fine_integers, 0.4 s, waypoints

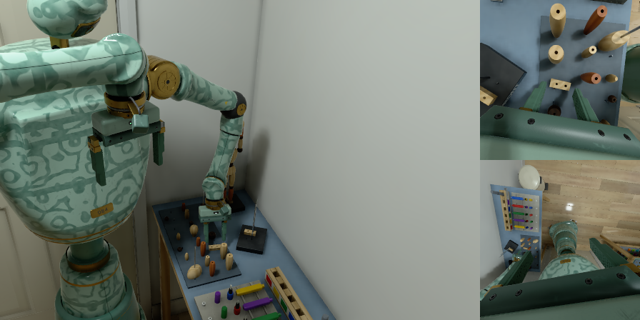R 348 -18 645, 0 1 -100, 0 -100 -1, 110. L 99 424 52, 27 -15 -95, -49 -87 0, 52. Base. Camera 965 -336 1080, -61 60 -51, 67 74 7
34775,-1812,64536,-31361,-7,6,11000,9874,42415,5206,29293,-7629,4605,5183,0,0,0

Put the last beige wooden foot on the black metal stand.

34791,-1817,64531,-31363,-7,7,11000,9731,42387,2521,29305,-7609,4586,5183,-1,19,-5
